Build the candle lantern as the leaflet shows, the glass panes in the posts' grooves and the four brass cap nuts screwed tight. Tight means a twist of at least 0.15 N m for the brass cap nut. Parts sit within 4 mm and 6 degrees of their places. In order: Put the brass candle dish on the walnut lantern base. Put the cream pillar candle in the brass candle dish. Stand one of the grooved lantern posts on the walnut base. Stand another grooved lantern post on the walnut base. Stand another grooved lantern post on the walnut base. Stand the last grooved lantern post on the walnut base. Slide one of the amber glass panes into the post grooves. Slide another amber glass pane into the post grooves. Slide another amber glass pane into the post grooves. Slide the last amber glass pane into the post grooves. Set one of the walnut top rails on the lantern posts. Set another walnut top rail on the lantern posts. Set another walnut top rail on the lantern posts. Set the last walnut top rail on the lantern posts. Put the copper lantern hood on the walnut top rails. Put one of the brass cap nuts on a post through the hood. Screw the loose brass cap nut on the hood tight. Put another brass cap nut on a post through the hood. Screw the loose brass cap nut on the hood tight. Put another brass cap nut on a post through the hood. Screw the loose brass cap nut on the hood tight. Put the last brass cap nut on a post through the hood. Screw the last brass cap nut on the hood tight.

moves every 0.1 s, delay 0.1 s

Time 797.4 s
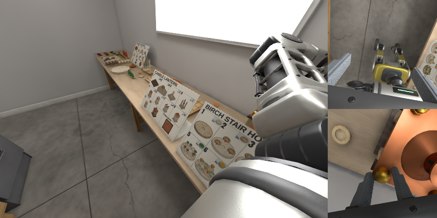C540 R645586336500600500400500510034e574520331 L430494263500600500582500557110e410473203 E465540

R500500500500447500500
R500500500500447500500
R500500500500447500500
R500500500500448500500
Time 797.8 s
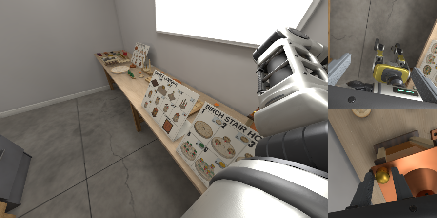C540 R645586336500600500423500436034e575517330 L430494263500600500582500557110e410473203 E465540

R500500500500448500500
R500500500500447500500
R500500500500447500500
R500500500500447500500
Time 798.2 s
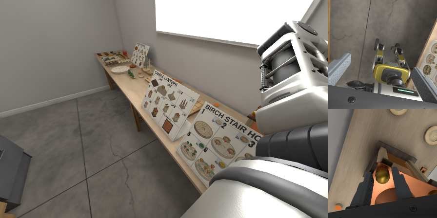C540 R645586336500600500491500400034e575514329 L430494263500600500582500557110e410473203 E465540

R500500500500447500500
R500500500500447500500
R500500500501447500500
R500500500500448500500
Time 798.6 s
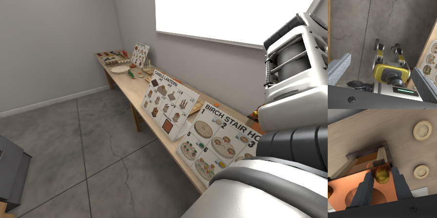C540 R645586336500600500565500424034e576510327 L430494263500600500582500557110e410473203 E465540

R500500500500448500500
R500500501500447500500
R500501500500447500500
R500500500500447500500
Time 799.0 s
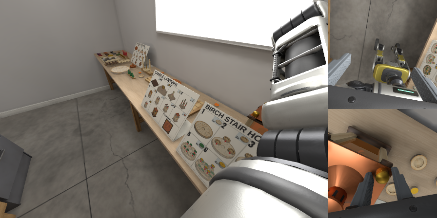C540 R645586336500600500600500492034e578507324 L430494263500600500582500557110e410473203 E465540

R500500500500447500500
R500500500500448500500
R500500500500448500500
R500500500500447500500
